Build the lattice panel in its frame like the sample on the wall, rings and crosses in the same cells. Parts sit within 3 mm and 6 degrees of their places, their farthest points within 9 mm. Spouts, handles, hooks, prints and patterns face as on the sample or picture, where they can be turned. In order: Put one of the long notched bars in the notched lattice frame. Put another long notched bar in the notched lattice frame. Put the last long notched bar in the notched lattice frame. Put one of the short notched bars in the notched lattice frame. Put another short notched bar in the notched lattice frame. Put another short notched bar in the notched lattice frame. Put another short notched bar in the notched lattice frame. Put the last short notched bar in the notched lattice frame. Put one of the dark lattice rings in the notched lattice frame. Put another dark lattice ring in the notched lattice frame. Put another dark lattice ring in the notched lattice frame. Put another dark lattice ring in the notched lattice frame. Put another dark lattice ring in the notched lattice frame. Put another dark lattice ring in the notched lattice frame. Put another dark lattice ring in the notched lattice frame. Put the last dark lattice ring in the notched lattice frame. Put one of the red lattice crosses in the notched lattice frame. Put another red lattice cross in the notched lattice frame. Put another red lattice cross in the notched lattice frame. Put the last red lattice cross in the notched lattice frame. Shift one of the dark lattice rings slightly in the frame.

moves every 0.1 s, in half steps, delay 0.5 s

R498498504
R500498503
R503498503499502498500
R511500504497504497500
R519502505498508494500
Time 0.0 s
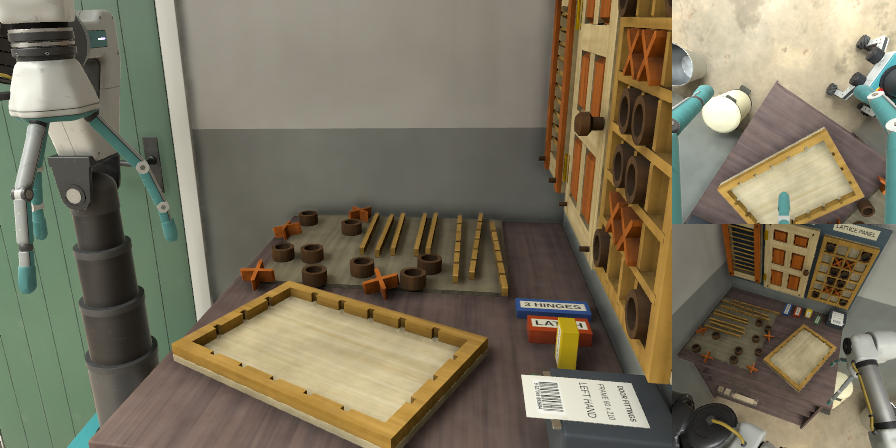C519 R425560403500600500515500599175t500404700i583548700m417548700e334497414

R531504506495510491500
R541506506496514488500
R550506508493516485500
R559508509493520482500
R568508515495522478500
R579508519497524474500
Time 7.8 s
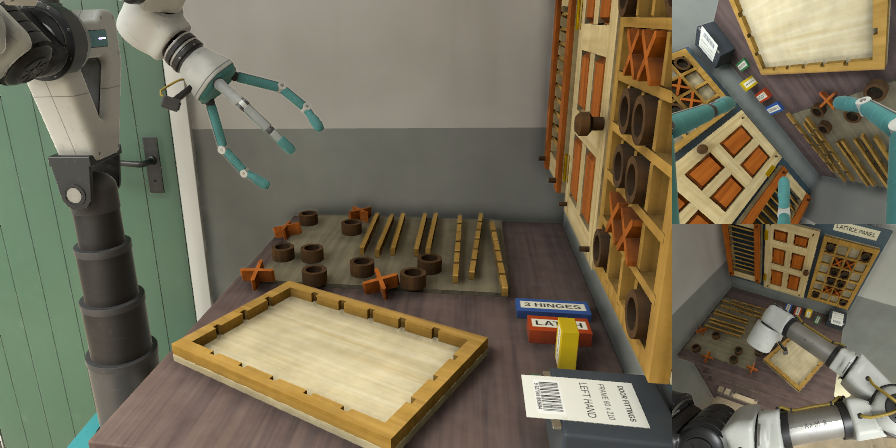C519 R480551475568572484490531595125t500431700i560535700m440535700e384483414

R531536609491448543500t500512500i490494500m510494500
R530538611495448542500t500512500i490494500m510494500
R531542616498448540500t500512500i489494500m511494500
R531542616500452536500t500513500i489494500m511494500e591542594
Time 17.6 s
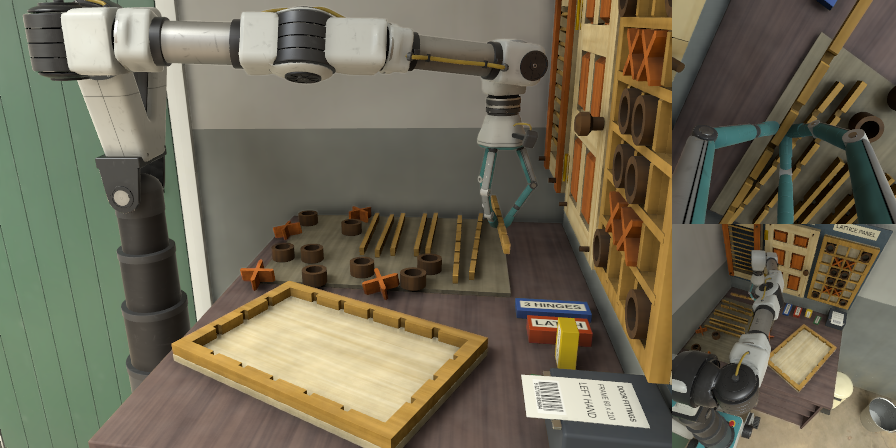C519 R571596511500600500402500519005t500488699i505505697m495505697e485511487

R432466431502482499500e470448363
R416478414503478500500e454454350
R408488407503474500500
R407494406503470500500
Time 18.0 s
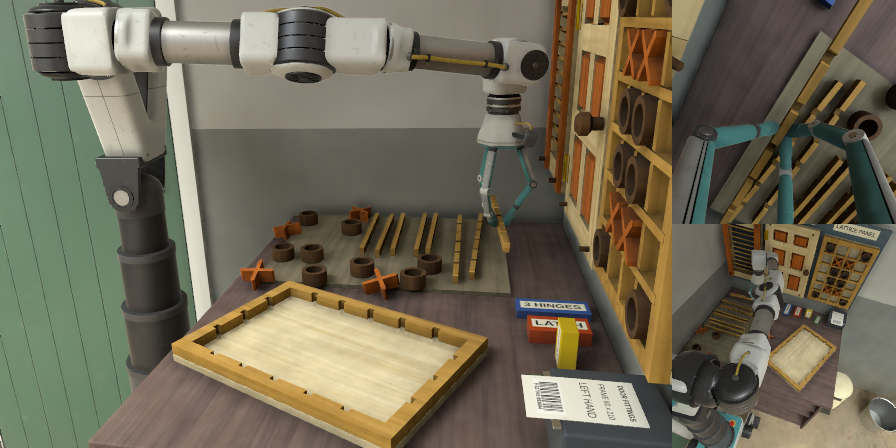C519 R571596512500600500402499518005t500488699i505505697m495505697e485511486

R407498406503466500500
R408496407504464502500
R408498407503464503500
R409496406501462502500
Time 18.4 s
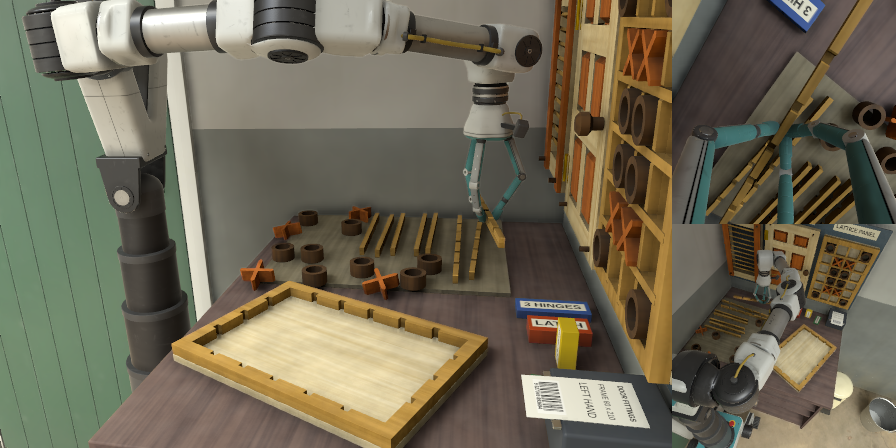C519 R561589500501600501400501509005t500488699i505505697m495505697e480501463

R408496404503462500500e412498409
R408496404503462500500e406498414
R408498404503462500500e405502423
R409498406503462500500
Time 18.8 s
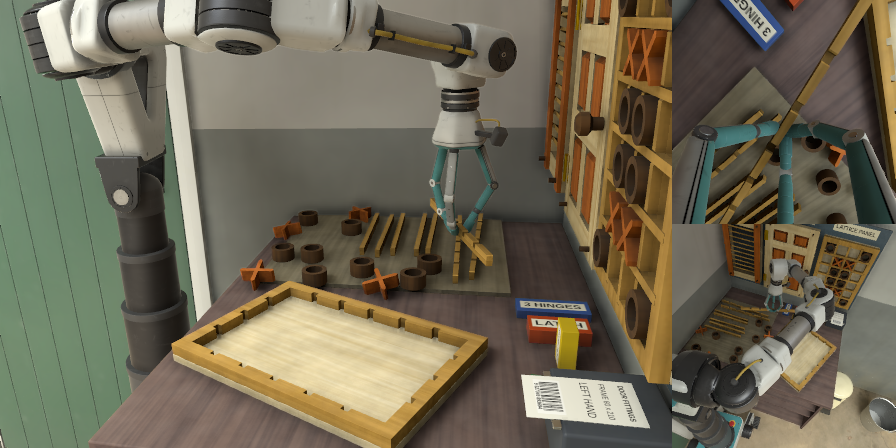C519 R545589483501600503401501489005t500488699i505505697m495505697e467497440

R408498404503462500500
R408498404503462500500
R408496404503464500500
R409498406502466499500
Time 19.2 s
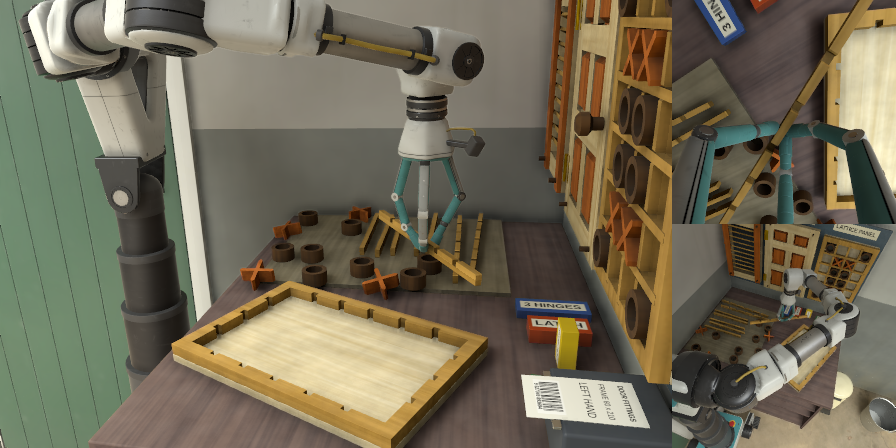C519 R529589466500600504406502466005t500488699i505505697m495505697e451497423

R409500406502468499500
R411510408502470499500
R414526412503472500500
R430550428503476500500
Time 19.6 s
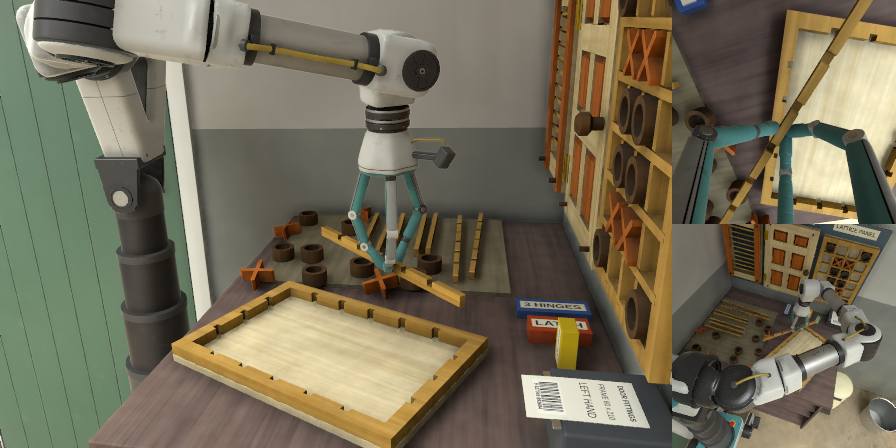C519 R513589448500600506417503445005t500488699i505505697m495505697e432498410

R447568447500482500500
R469568471500488500500e481512495
R484556487
R494532499
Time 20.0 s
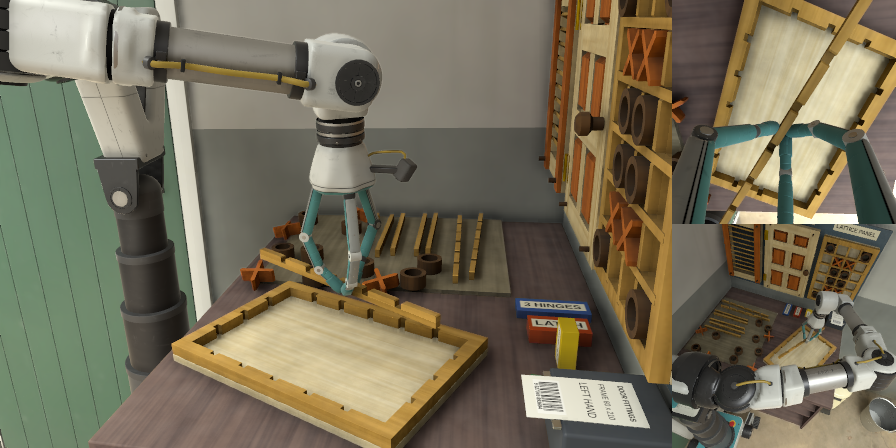C519 R497590431500600508430505429005t500488699i505505697m495505697e412502403

hold
hold
hold
hold
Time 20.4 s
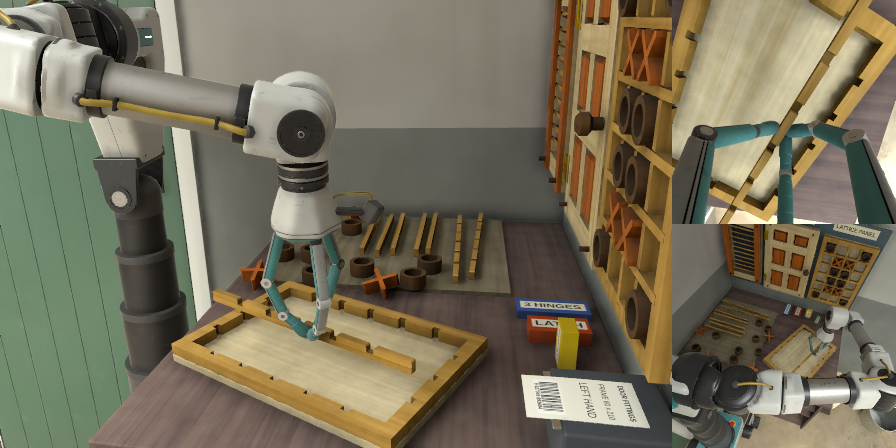C519 R486601420499600509439506421005t500488699i505505697m495505697e402506401

hold
R501496502
R503496503
hold
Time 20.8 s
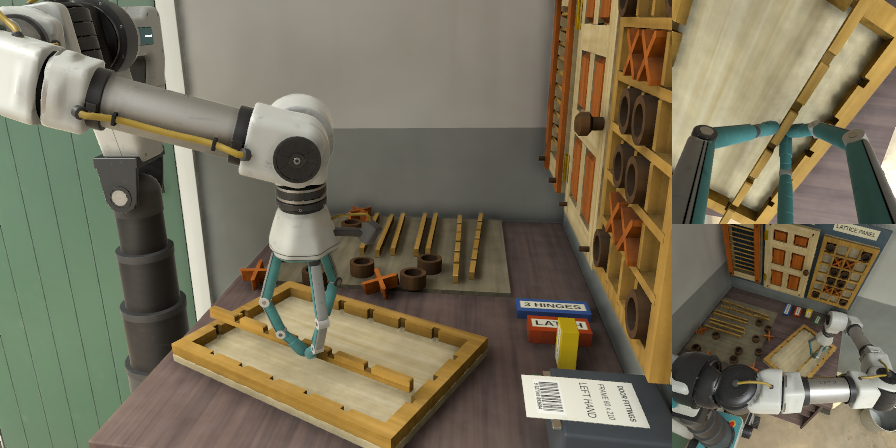C519 R485605419498600509440506420005t500488699i505505697m495505697e402506401

hold
hold
R498500501497500497500
R497504503
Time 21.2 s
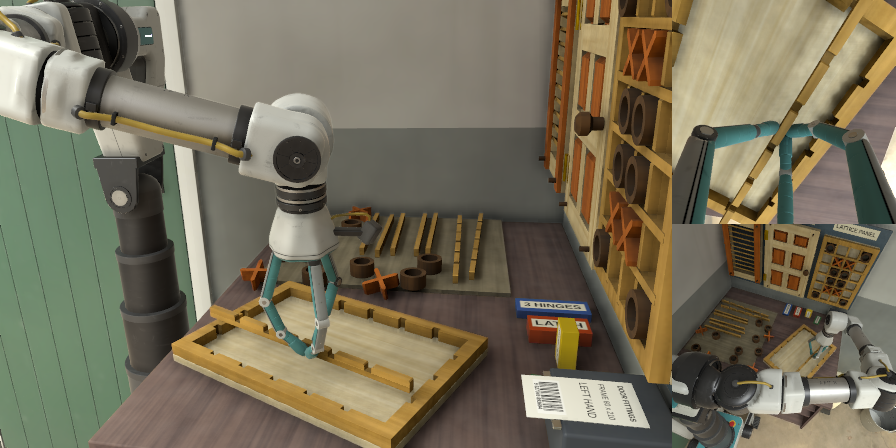C519 R486605419498600509440506421005t500488699i505505697m495505697e402506401

R497510503497500497500
R498514504
R498514504
R498510504
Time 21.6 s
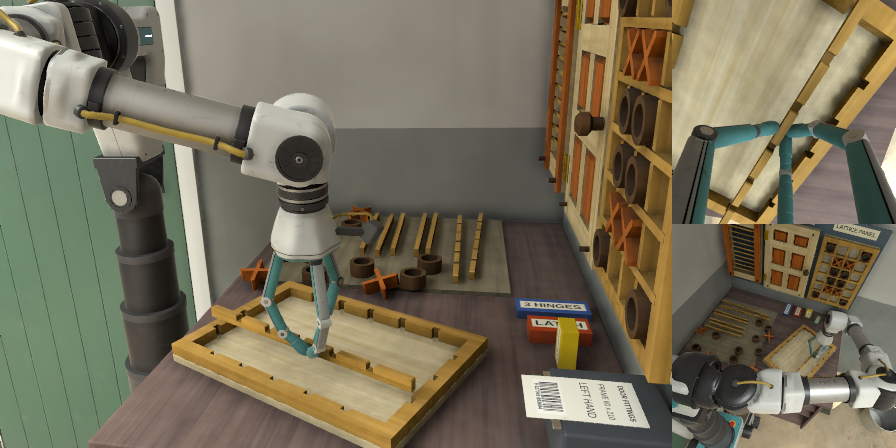C519 R486605419498600509440506421005t500488699i505505697m495505697e403506401

R497508503
R498506501
hold
hold
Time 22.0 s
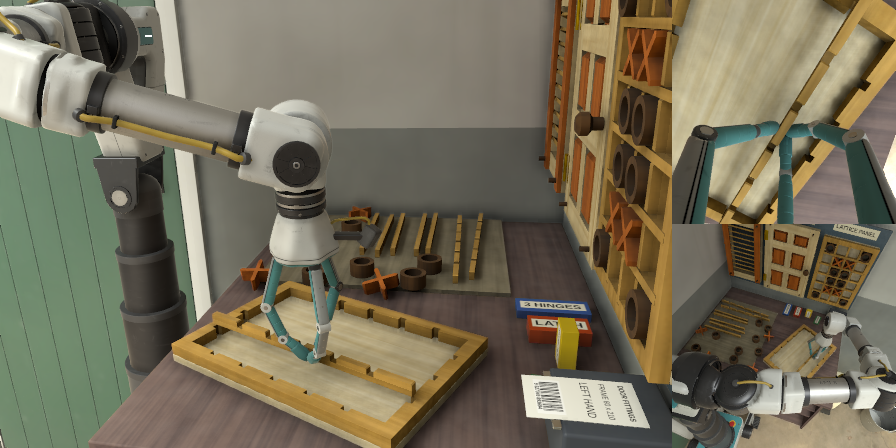C519 R486607419500600508440506420005t500488699i505505697m495505697e402506401

hold
Rt500506498i496496498m504496498
Rt500501500i500500501m501500500
Rt500499500i501500500m499500500
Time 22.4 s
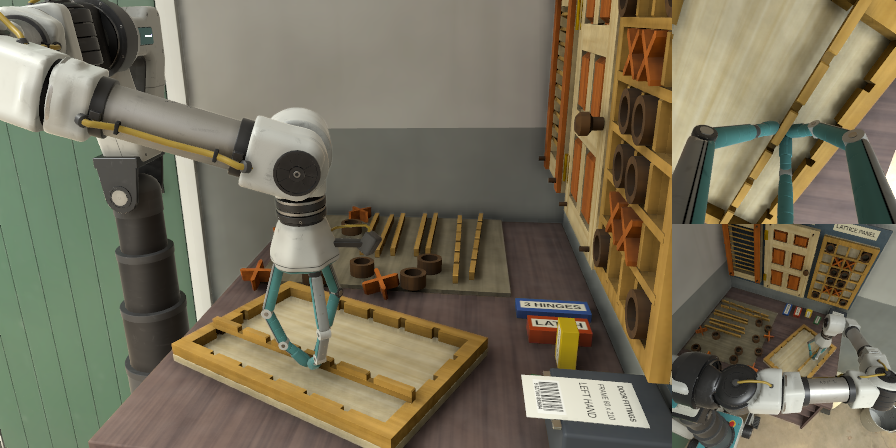C519 R486609419500600508440506420005t500488699i505505697m495505697e403507401

Rt500498500i502501500m499501500
Rt500498500m498500500
R498498504
Rt500497500i503501500m497501500
R497496503t500498500
R496488501497500500500t500499500
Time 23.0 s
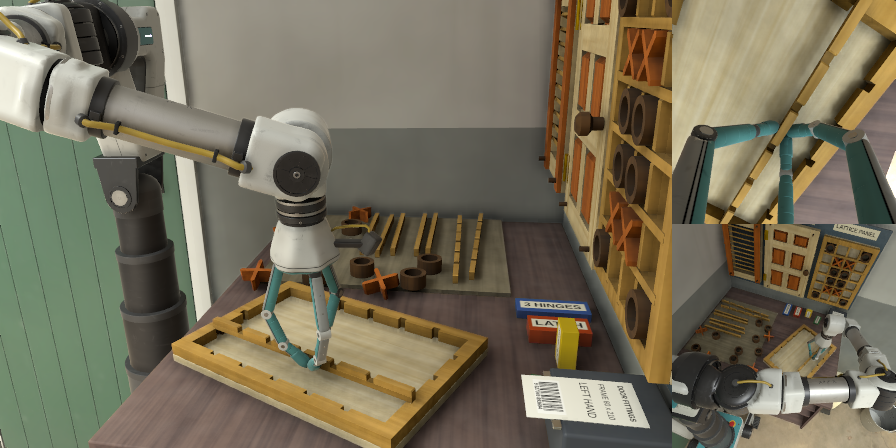C519 R486609419500600508440506420009t500486699i506506698m494506698e403507401

R496474501i504501500m496502500
R496466508493500501500t500504501i500498502m500498502
R497468518487500500500i500498502m500498502
R498478520487500500500t500504500
R500486516t500506500i496497500m504497500
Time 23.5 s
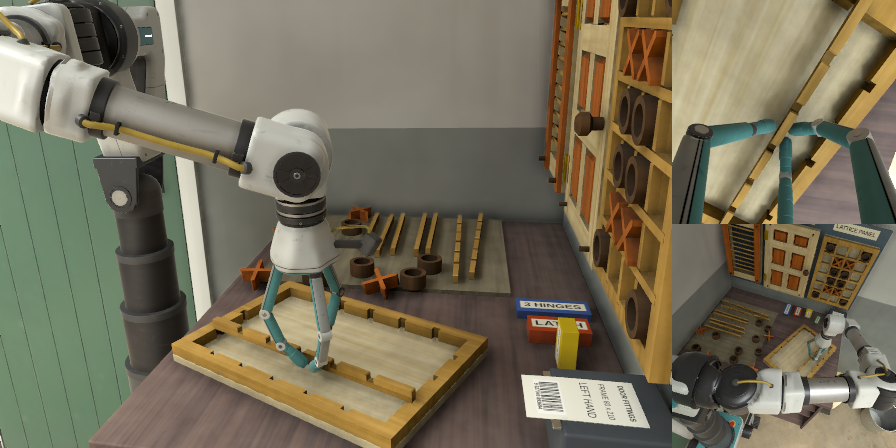C519 R486609419500600507440506420015t500483699i509508698m491508698e403507401

Ri496497500m505497500
Rt500505500i496497500
Rt500506500i496497500m504497500
Ri496498500m504497500
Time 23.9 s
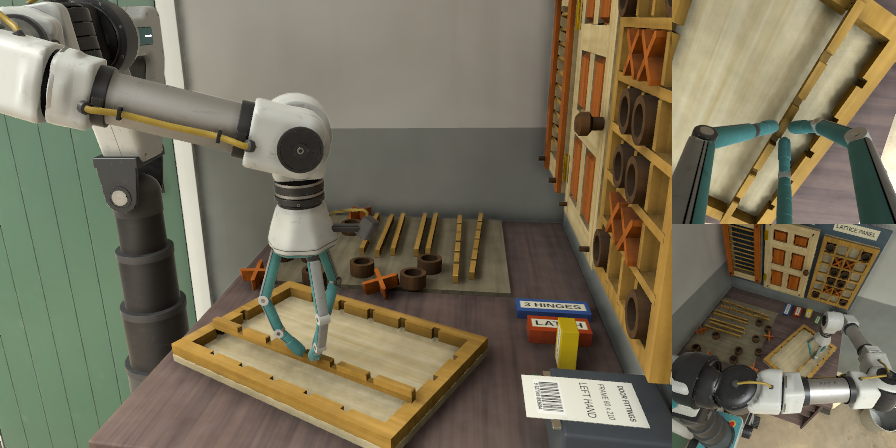C519 R486605420500600502440502420013t500486700i510506700m490506700e402506401

R497500503t500505498i493496497m507496497
R496502501498500501500t500506498i492496497m508495497
R494506499
R497508500t500506498
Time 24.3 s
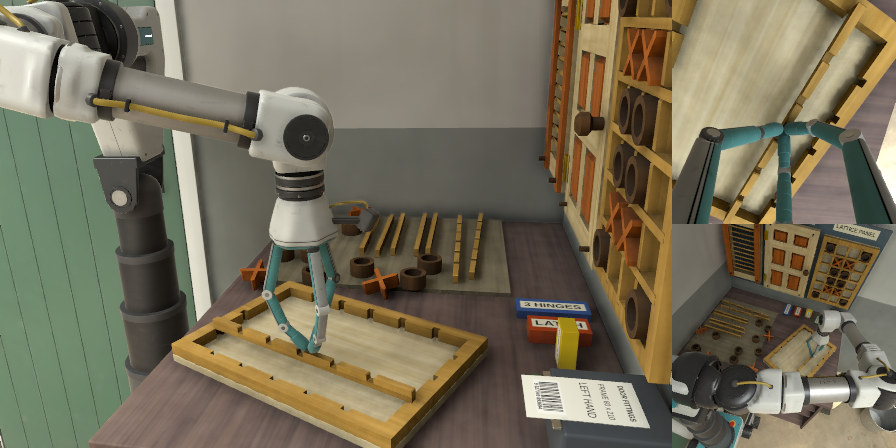C519 R486604421500600500440500420002t500493700i506503700m494504700e403505401

R498510501i493496497
R498512501
R498516501
R498516501
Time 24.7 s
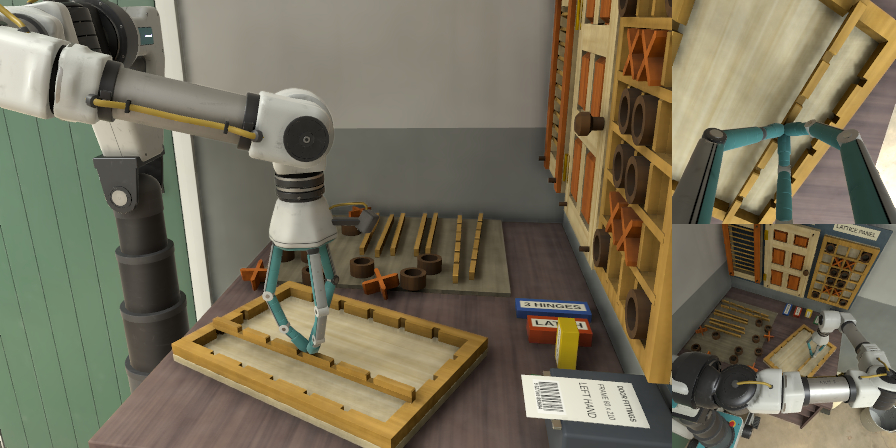C519 R486604421500600500440500420000t500494700i505503700m495503700e403505401

R498516501
R500514503
R500512503
R500516503
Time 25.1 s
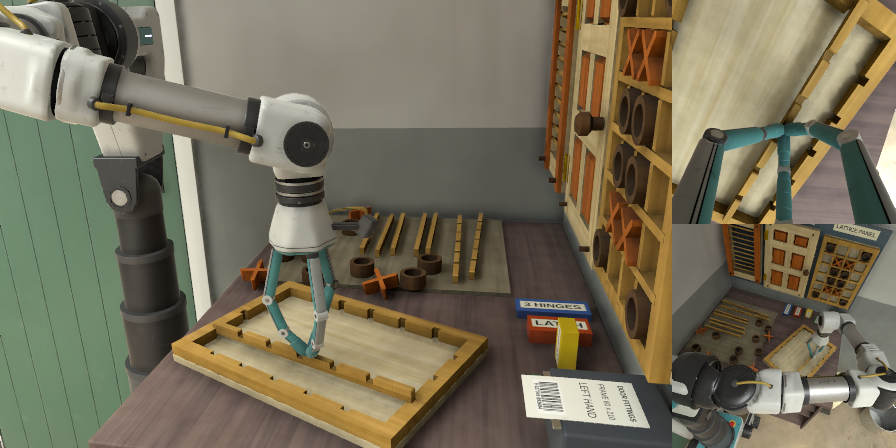C519 R485606421500600500440499420000t500495700i505503700m495503700e403506401

R498516501t500505498
R498522501
R498526501t500508497i489493496m511493496
R498530501t500516493i480488491m520488491
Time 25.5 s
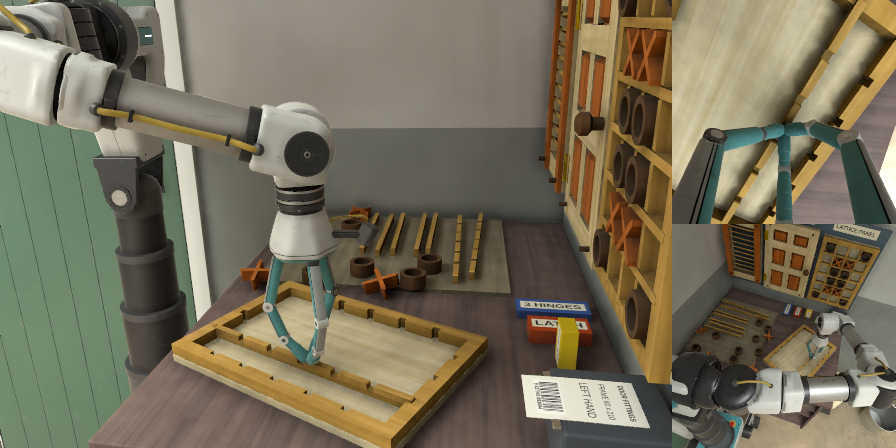C519 R485608421500600500440499420000t500495700i505503700m496503700e404506401

R498534501t500522491i473484487m528483487
R497538500t500521491
R496542498
R502502499500500500500m526484488
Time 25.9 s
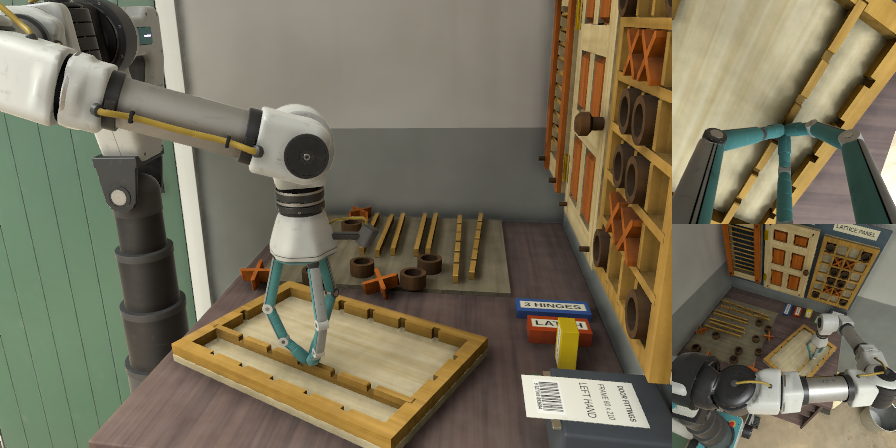C519 R486609421500600499440499420000t500495700i505503699m495503699e404506401

hold
hold
hold
hold
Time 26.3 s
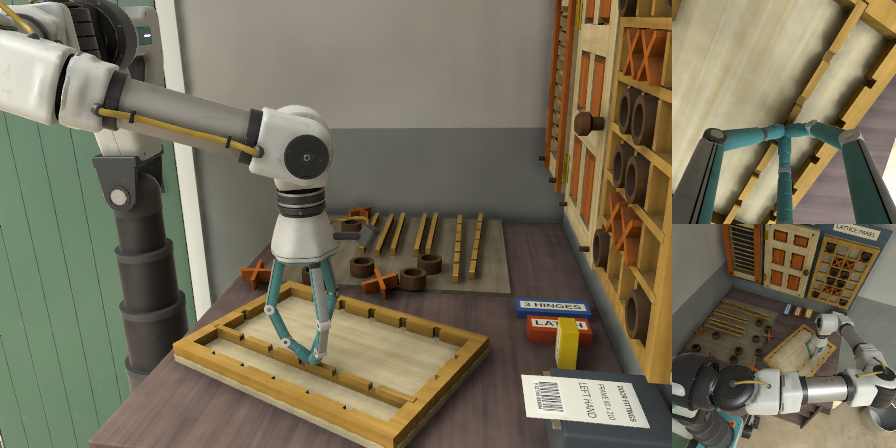C519 R486609421501600499440500420000t500496699i504503698m497503698e405506401

hold
R496486501
R498468504
R511440520500504500500t500512494i483490491m517490491
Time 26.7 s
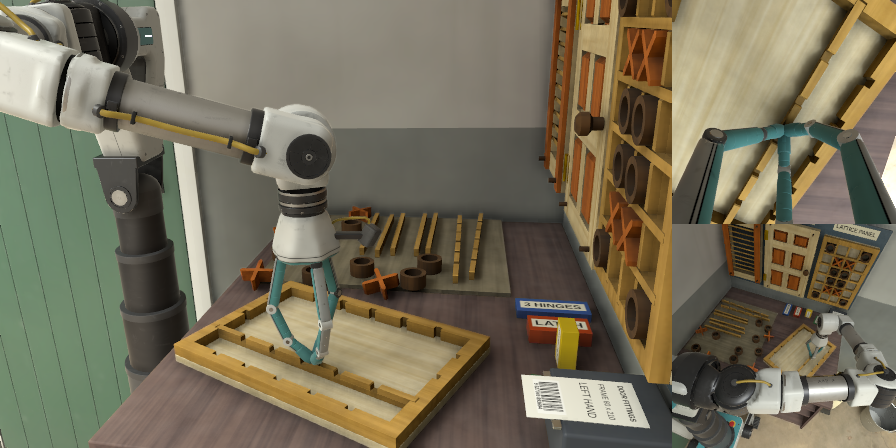C519 R487609421501600500440500420000t500496699i504502699m496502698e404507401

R525424541500510500500t500496499i500500498m500500498
R546432571500516500500t500485500i512507500m487507500
R563454591500522500500t500485501i513508501m486508501e580478520
R572476606500526500500
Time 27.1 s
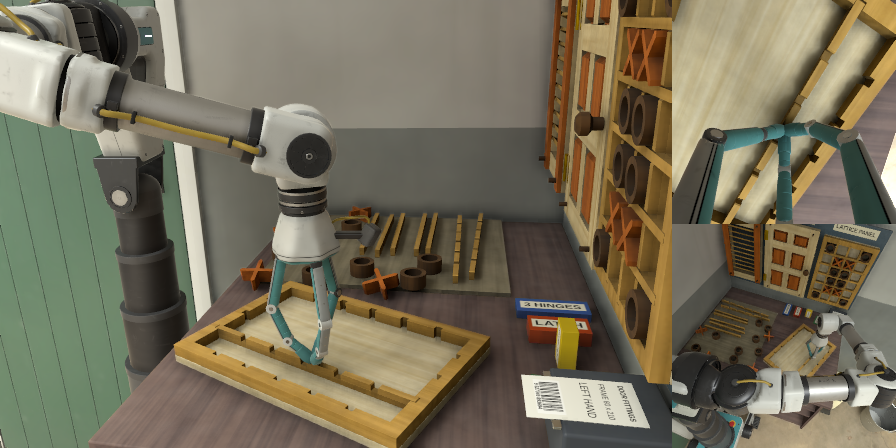C519 R487608421501600500440500420000t500496699i504502699m497503699e404506401

R575490609500530500500
R574496612500532500500
R574498612500534500500
R576498611500536500500
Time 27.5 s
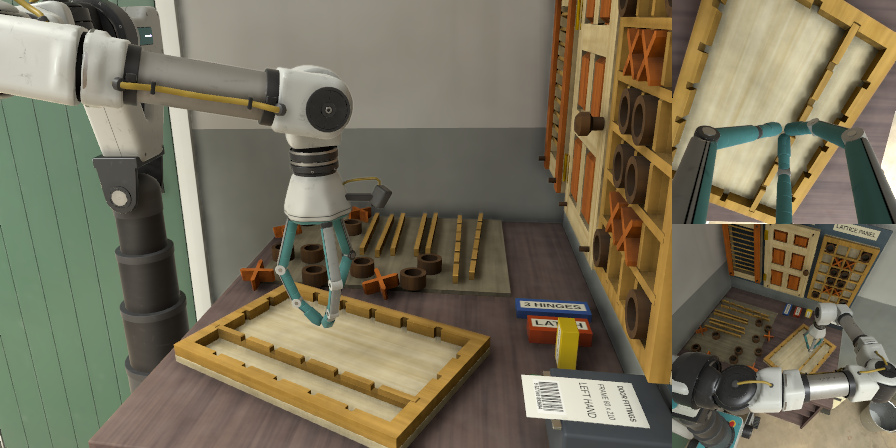C519 R491598426501600500436500423004t500490698i507503698m494504698e407504402

R576498611500538500500e603496561
R576496611502540499500e601498568
R576496611502540499500e592500570
R575498609502540499500e591502578
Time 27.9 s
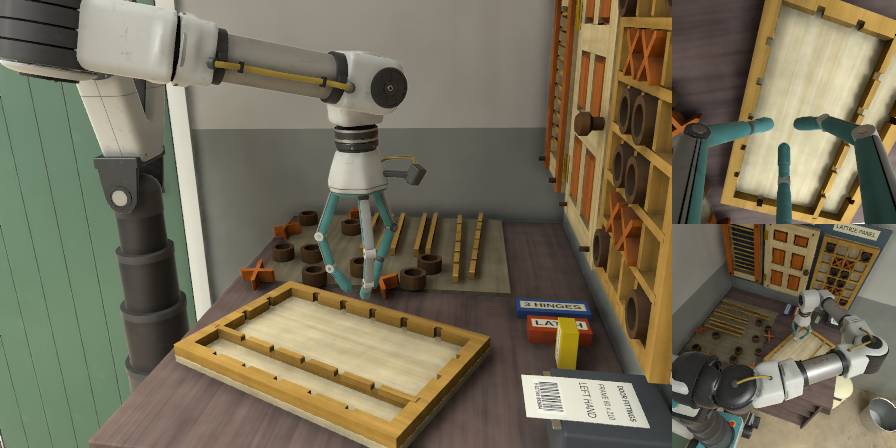C519 R506595447500600499422500438028t500479699i517510699m482510700e426501407

R575498609500540500500e588508584
R576498611499540498500e584510589
R574498612499540498500e579510593
R574498612500540497500
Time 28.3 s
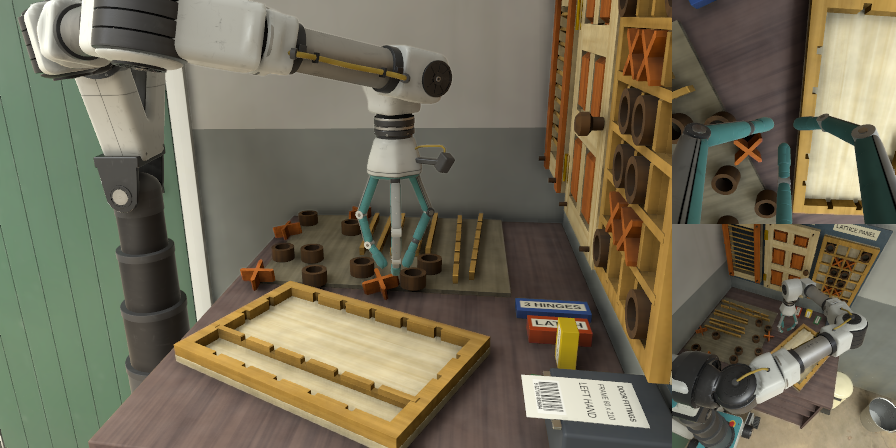C519 R518595464499600499411499455028t500479699i517510699m482510700e446500419

R575496609500538497500
R576496611502536499500
R575498609500534500500
R575502609500532500500
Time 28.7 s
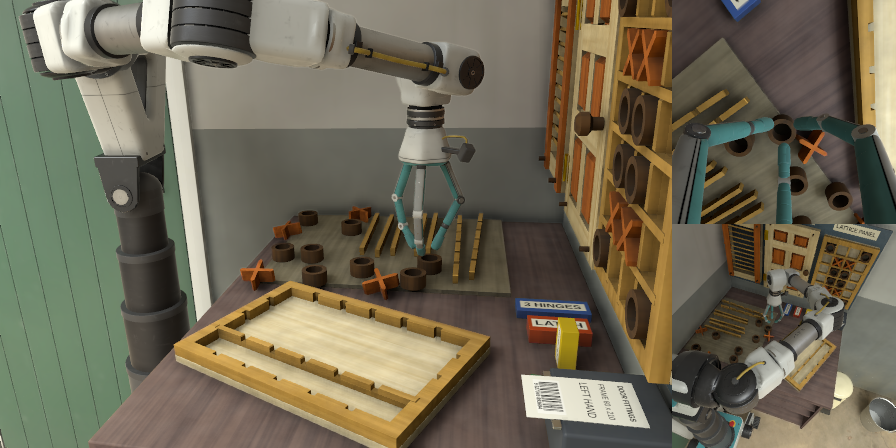C519 R534595486499600500402499482028t500479699i517510699m482510700e463501434

R575506609500528497500
R567520600500524497500
R555536584500520497500
R535544554499514498500
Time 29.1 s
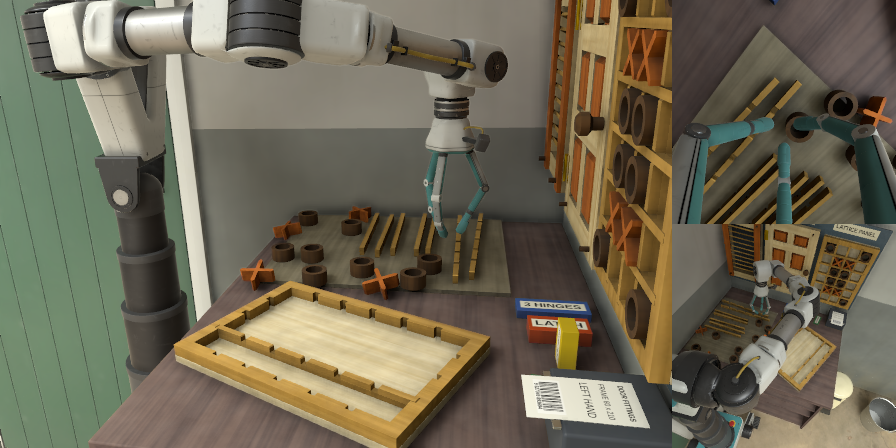C519 R547595503499600500400499503028t500479699i517510699m482510700e476503453

R517544525497508497500
R504528505
R499512498500502497500
hold
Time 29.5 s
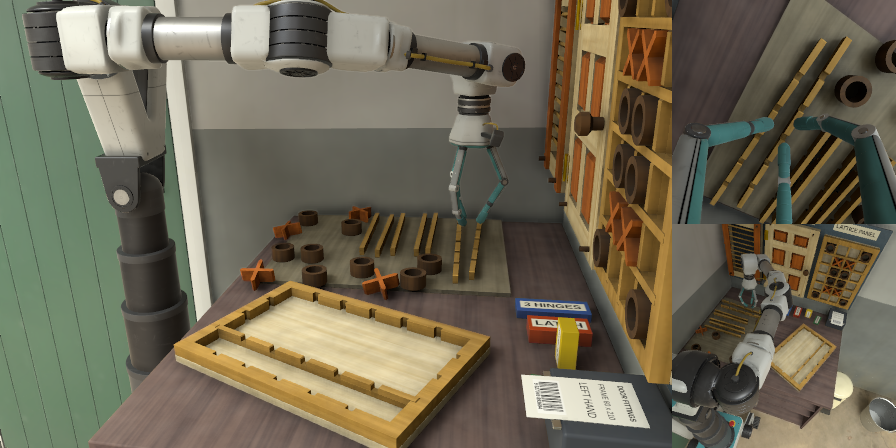C519 R561598524498600501403498523028t500479699i517510699m482510700e484508479

hold
R497498503
hold
R494498502
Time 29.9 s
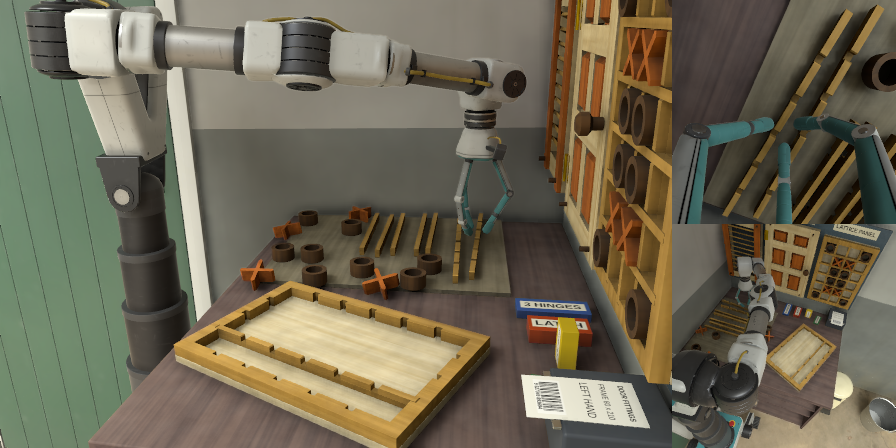C519 R565605529499600500404499527028t500479699i517510699m482510700e485515492

hold
R496498501
hold
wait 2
R497508503
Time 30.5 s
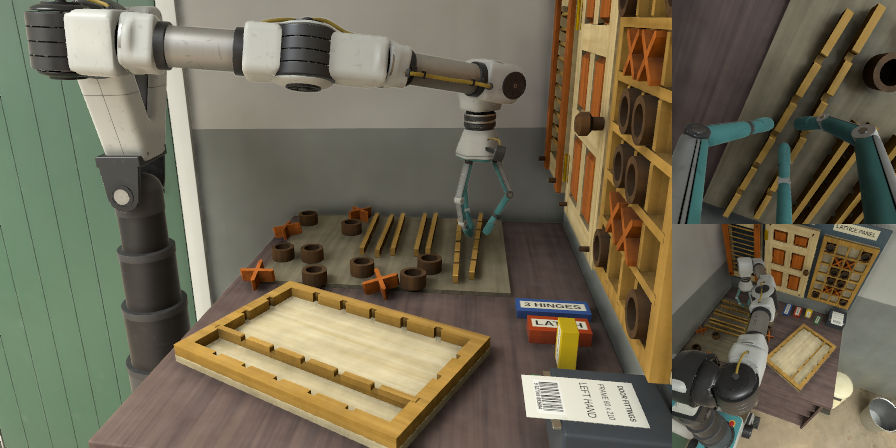C519 R565605529500600500404499528028t500479699i517510699m482510700e485515491

R497520503499500498500
R497530503
R498530501
R496526501
R496522501
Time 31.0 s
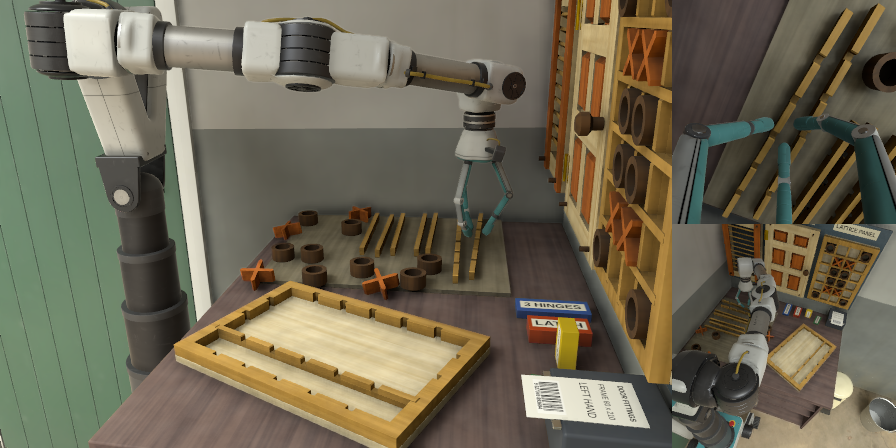C519 R565605529500600500404499528028t500479699i517510699m482510700e485515491

R497512503
hold
hold
Rt500503500i498499500m502499500
